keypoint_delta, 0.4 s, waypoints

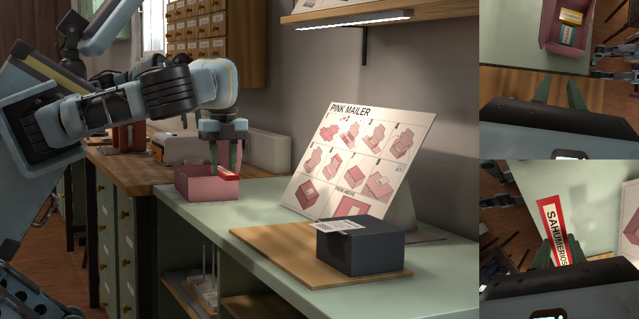R -38 249 1478, 0 100 -1, 95 0 30, 33. L -149 186 1952, 14 87 -48, -96 0 -27, 32. Base. Camera 362, 0 15 99, 100 0 0

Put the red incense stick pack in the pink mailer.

R450496646504499504497499498 L500500500 B500500500
